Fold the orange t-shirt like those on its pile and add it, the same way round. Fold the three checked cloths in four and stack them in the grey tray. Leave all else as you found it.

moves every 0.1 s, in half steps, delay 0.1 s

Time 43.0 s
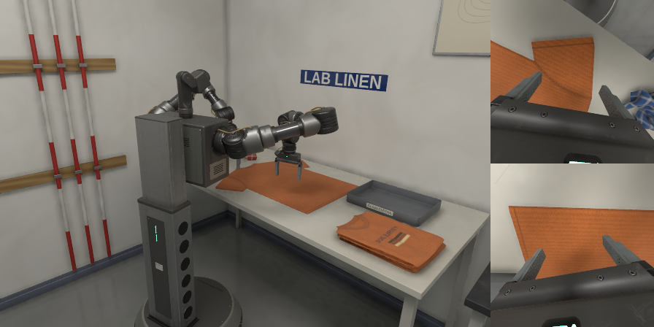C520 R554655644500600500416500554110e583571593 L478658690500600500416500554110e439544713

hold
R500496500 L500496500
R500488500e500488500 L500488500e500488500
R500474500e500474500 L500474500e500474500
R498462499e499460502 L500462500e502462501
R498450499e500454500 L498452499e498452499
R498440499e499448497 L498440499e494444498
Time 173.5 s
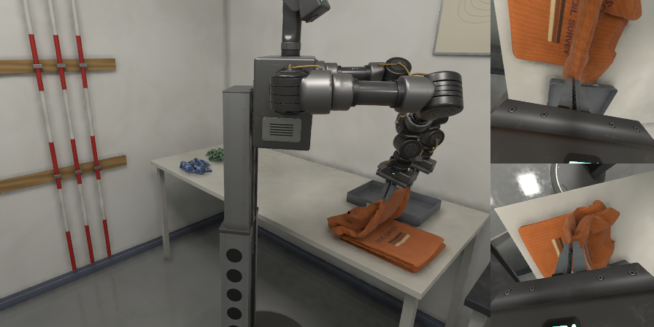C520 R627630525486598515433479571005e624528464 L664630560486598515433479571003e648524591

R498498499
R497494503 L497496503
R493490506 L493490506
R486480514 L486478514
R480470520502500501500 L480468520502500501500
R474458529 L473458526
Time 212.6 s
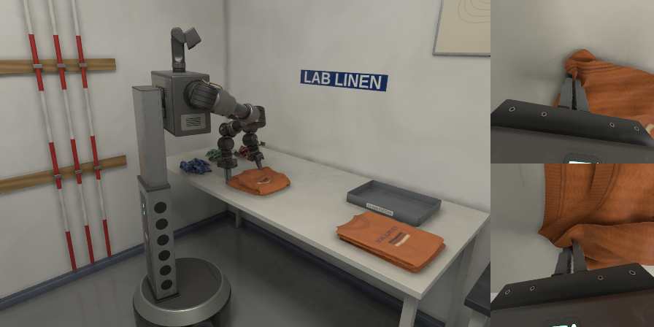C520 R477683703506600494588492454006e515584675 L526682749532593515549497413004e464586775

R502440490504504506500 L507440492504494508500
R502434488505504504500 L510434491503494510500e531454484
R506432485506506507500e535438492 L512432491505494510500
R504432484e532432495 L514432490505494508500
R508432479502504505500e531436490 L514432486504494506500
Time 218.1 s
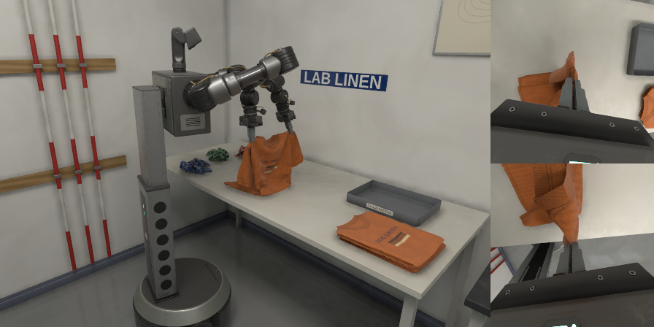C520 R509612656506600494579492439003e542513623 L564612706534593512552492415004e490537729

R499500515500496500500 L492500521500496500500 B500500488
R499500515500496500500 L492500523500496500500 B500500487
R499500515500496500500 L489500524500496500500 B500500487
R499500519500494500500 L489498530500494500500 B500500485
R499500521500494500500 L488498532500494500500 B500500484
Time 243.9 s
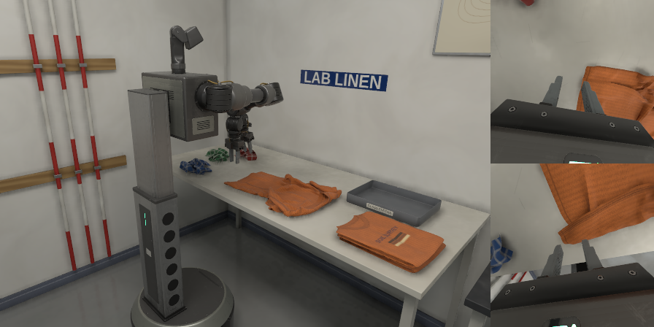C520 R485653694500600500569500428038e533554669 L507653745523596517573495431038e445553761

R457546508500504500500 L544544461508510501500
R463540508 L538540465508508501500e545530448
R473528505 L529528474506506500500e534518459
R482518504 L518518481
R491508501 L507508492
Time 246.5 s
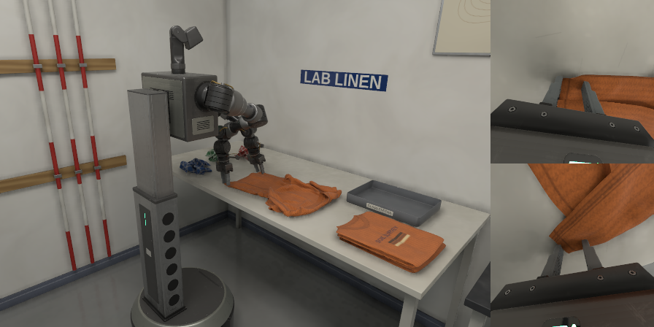C520 R474684691510600498555493417035e515583674 L525684739528594521566497425038e458580738

L500504500500500500496
hold
hold
hold
R501504498498500499496 L503504499497500501497
R503504497498500499491 L503504499497500501504
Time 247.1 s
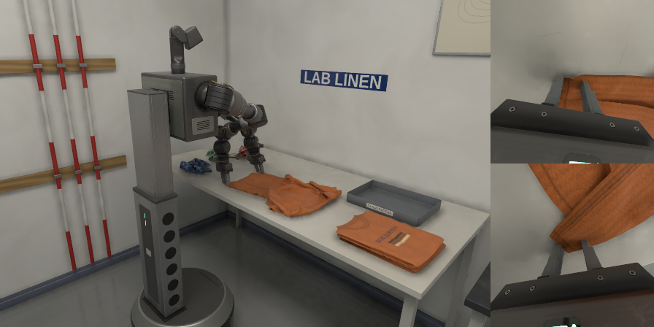C520 R474684691510599498555493417036e515583674 L525684739528594521566497425031e459580738

R504504495 L503504497
R505504493499500502490 L504504495500500500496
R505504493499500502496 L505504493
R507504494500500500493 L505504493500500500495
R505504493 L504504495
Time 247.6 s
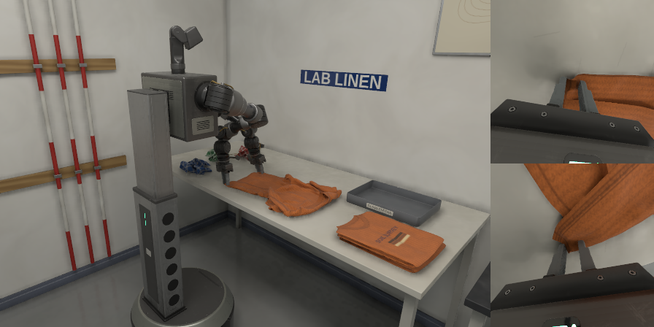C520 R474684691510600498555493417024e516583673 L525684738528594521566497425024e459580737

R504504495500500500495 L506504496500500500496
R504504495 L506504496
R505504493497500501492 L507504494500500500492
R508504490498500499492 L507504494500500500492
R508504490 L507504492
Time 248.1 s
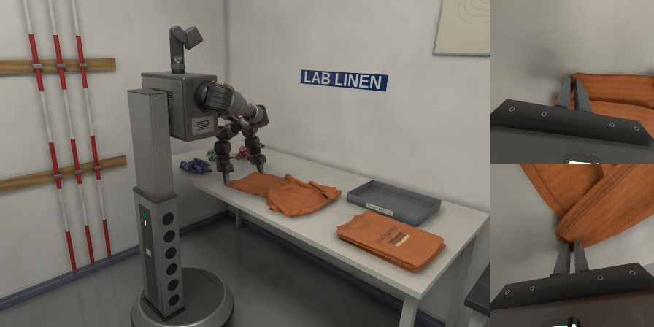C520 R475684689510599498555493417007e516583673 L526684737528594521566497425006e460581735

R507504494500500500500
hold
R503504497
hold
hold
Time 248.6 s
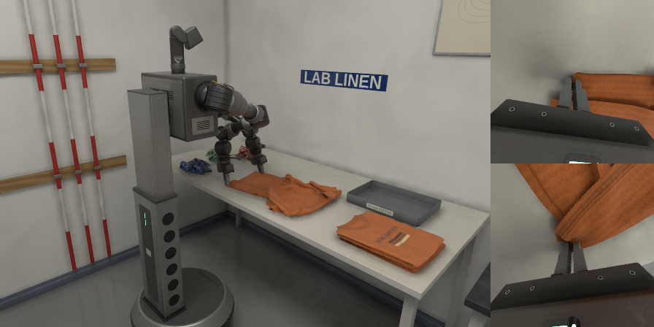C520 R476684688510599498555493417007e517583672 L527684736528594521566497425005e460581734

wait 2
R503500499 L501500498
R503488499e501486498 L501488498e501486498
R503470499e501468498 L501468498e501468498
R501450498500500500495e503450499 L503448499e500448500
R499440497e504444501 L501438498e500442506
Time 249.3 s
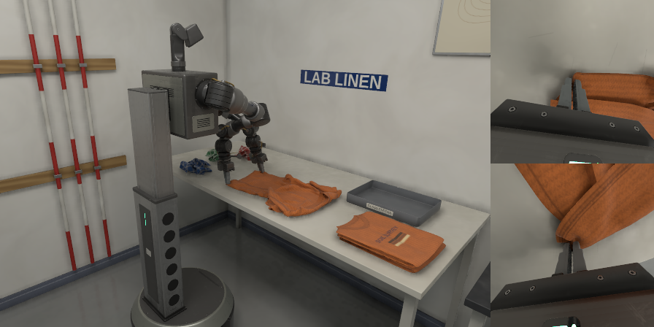C520 R476679688510599497555492417005e518578672 L527679736528594521566497425005e460576734

R498446499e502450501 L498446499e501448504
R499452502e502452501 L500450500e499452504
R500460500e500458500 L499460502e498458499
R500456500e500456500 L502458501e500456500
R500462500e501460498 L498462499e501460498
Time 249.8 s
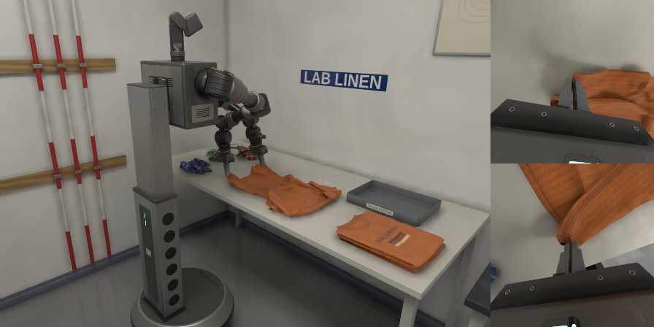C520 R476668688510599498555492417002e518567672 L527667736528594521566497425005e460564735

R498472499e497468497 L499472497e501470492
hold
hold
hold
hold
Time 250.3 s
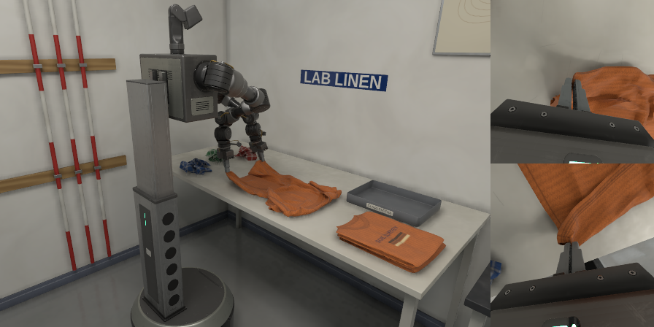C520 R476664688510599498555492417002e517563672 L527664736528594521566497425005e460560734

hold
R500498500 L500498500
hold
L500498500
R500494500499500502500 L502494501
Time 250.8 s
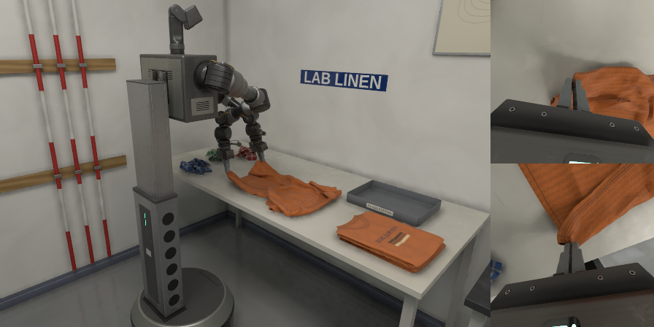C520 R476664688510599498555492417002e517563672 L527663736528594521566497425005e460560734

R501486498499498502500 L506486502
R503472497501496504500 L511472504503500499500
R504458495501496504500 L518458504
R507444494502494507500 L524446504505500498500
R509438493502494507500 L528440504505500498500
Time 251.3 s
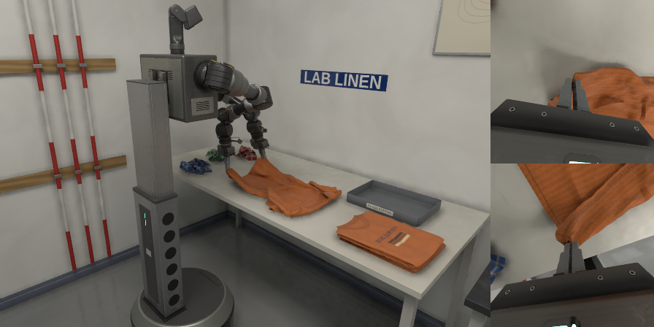C520 R477658688507600498557494418002e520560672 L530658737528593522566497425005e461557735

R512434491501492509500 L528436504505498498500
R510434489501492509500 L531434503505498498500
R510434489501492509500 L529434502505498498500
R511436487500494506500 L530434500505500498500
R514436486496496505500e525436494 L530436498503500497500
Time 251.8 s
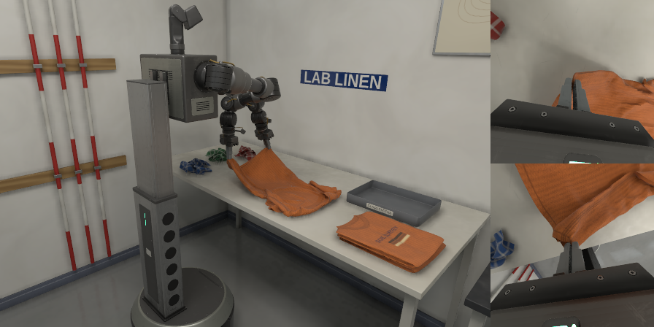C520 R479643685501600500562499422002e530549669 L537643738530592526567499426005e464548734

R514436484495496502500e514418503 L532436495501502496500
R518436481491496501500e512412502 L534436495499502496500
R518436479491496501500e512428496 L532436493498502495500
R520436480491496501500 L532436493498502493500
R521436478491496501500 L534436489498502493500
